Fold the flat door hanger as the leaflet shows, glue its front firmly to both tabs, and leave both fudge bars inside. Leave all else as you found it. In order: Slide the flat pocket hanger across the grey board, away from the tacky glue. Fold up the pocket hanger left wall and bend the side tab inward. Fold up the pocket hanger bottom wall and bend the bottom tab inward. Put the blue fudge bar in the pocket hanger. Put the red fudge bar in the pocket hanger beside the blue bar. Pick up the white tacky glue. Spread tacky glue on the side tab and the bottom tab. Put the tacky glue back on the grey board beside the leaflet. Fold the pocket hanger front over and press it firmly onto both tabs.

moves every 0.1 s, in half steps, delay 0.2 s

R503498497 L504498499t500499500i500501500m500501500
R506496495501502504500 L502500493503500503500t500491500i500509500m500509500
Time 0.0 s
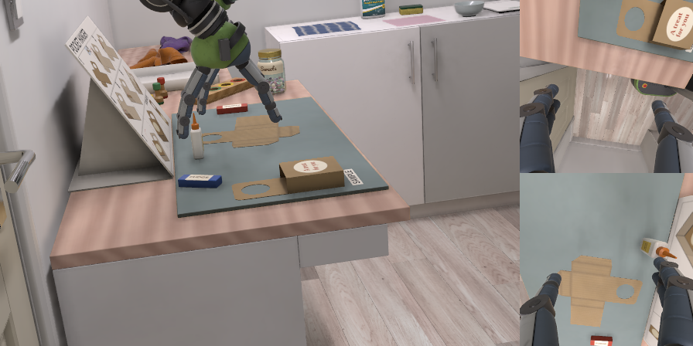C519 R474595646500600500403500477126t500425646i512574647m488574647e537515618 L477577538500600500597500523126t500575645i512426647m488426647e541496513

R509496486501506513500 L499504484505500509500t500488500i500512500m500512500
R517494468502512523500 L496510469512498519500t500489500i500511500m500511500
R526488449502520534500 L496514452519498529500t500489500i500511500m500511500
R537484425503528541500 L504516434523498536500t500489500i500511500m500511500
R545480407500534544500 L517516419527500541500t500489500i500511500m500511500
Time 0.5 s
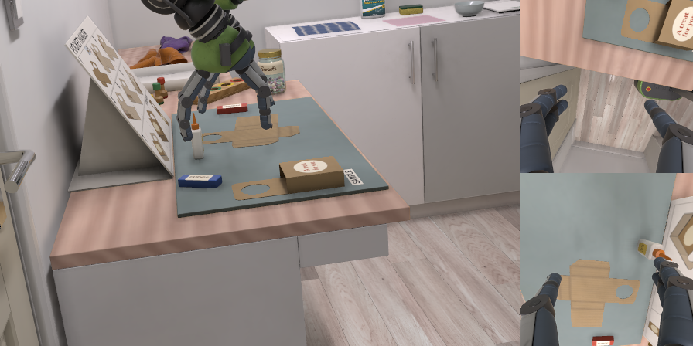C519 R475595643491600501402491482126t500425646i512574647m488574647e543519616 L476578535493600504597505523108t500563646i512438647m488438647e544500511

R549478392496540539500 L533512412525500542500t500489500i500511500m500511500
R550478386490544531500 L550506413524502538500t500489500i500511500m500511500
R548478382486544521500 L564498419520502533500t500497500i500502500m500502500
R546478381484544512500 L572494425519504529500t500486499i500511500m500511500
R546478381481544504500 L581490431516504526500t500499500i500501500m500501500
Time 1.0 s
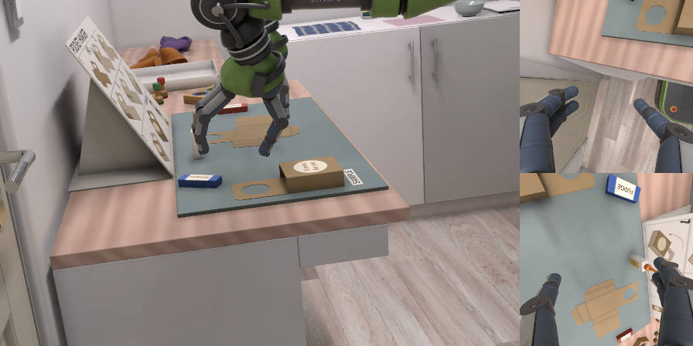C519 R484591621464593506407464510126t500425646i512574647m488574647e571529606 L481581518465591523592529527075t500547646i512454647m488454647e568520498

R546478381480546496500 L586488437515504525500t500488498i500510499m500510499
R547478380482546489500 L591486443513504523500t500502500i500500499m500500499
R547478380482544484500 L593486447512504522500
R546478381481544479500 L593484450512504522500i500497500m500497500
R544478383481546477500 L594484451513504523500
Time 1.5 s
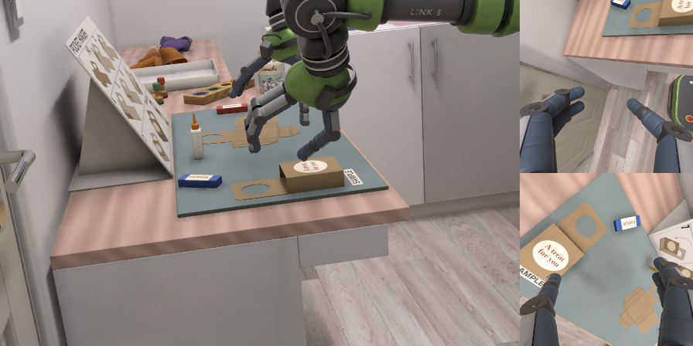C519 R494586595466594507418467546126t500425646i512574647m488574647e584531603 L499578503449579535586543528061t500539645i512461646m488461646e595529493

R543478381484546474500 L592482453515502527500
R543478381485546473500 L591478451514502530500
R544478380487548474500 L583474445513502537500
R544476380488548478500 L575468439511502541500
R540478387491546481500 L561468436507502543500
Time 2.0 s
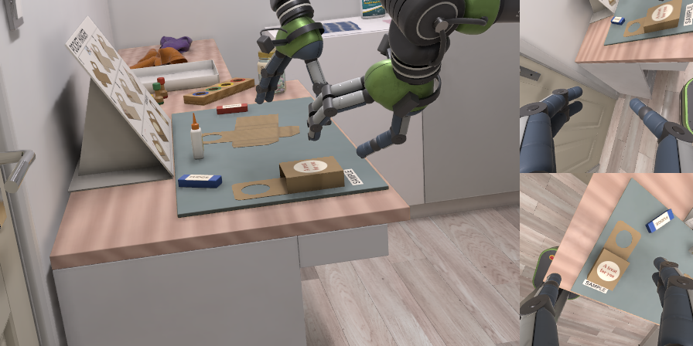C519 R505581568486599505436487575126t500425646i512574647m488574647e584531603 L519574492435562544576557532067t500542646i512459646m488459646e618530498

R536480398492540486500 L548468437504500540500
R529486419493532490500 L533472448500500533500
R521490443496524496500 L521480461498498524500
R513494467 L511486476498500515500
hold
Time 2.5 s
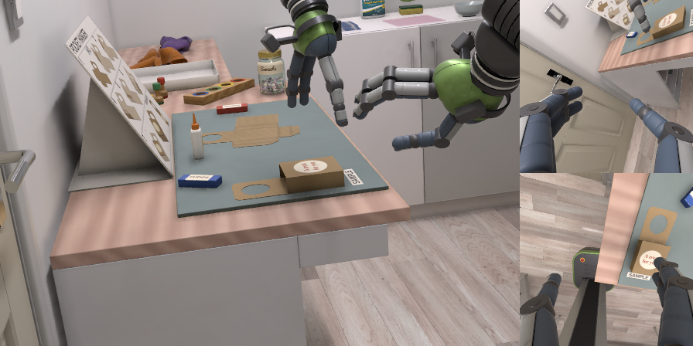C519 R513577546499600502461498592126t500425646i512574647m488574647e583530601 L530567479421539547557575534067t500542646i512459646m488459646e624529508

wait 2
R501498501
R501498501500502500500
B500499500
B498494499
R501500501 B494485497
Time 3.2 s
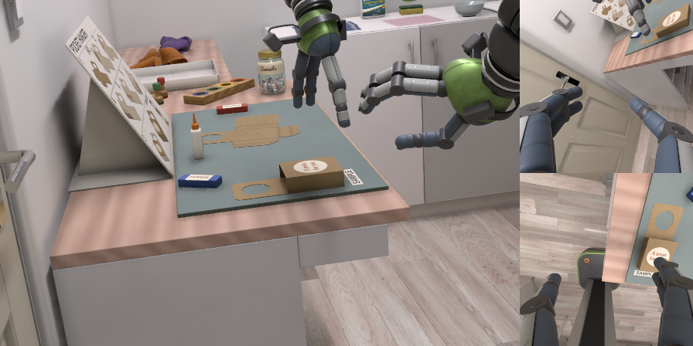C519 R514576543500600501465499594126t500425646i512574647m488574647e583531601 L531565476419535547553578534067t500542646i512459646m488459646e623529509

B489475495
B485465493
B481457491
B478450490
B476445489
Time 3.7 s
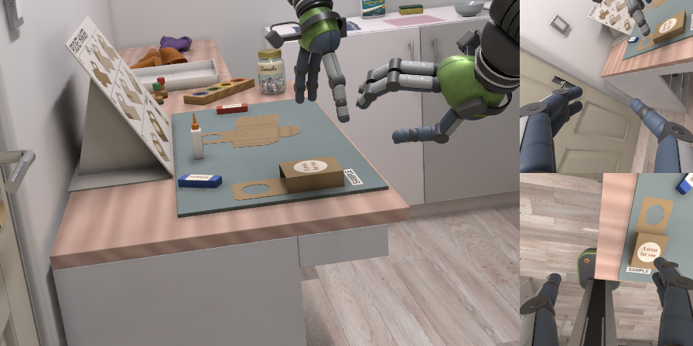C519 R516576553500600501467498594126t500425646i512574647m488574647e586531612 L531566487420535548554578533067t500542646i512459646m488459646e625529520

B474441488
B473439487
B473438487
B474439488
B475441489
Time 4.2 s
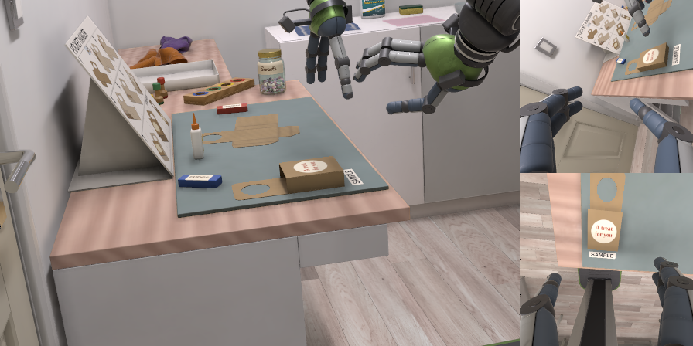C519 R522576591500600501471499596126t500425646i512574647m488574647e594531646 L535566524422535551555578531067t500542646i512459646m488459646e629529552

B477446489
B479452490
B482459492
B486467493
B490477495
